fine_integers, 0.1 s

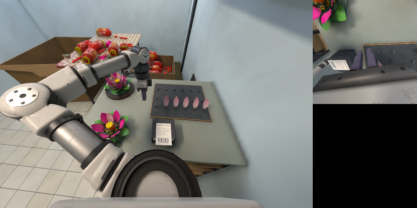R 654 68 144, -17 -1 -98, 98 3 -17, 14. Base. Head 0 50. Camera 247 0 569, 64 0 -77, 0 -100 0
65399,6789,14353,-20988,-21655,1923,1403,0,0,0,4,8738

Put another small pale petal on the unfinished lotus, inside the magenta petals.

68201,814,14397,-21542,-21106,1896,1404,-2,8,0,2,8737
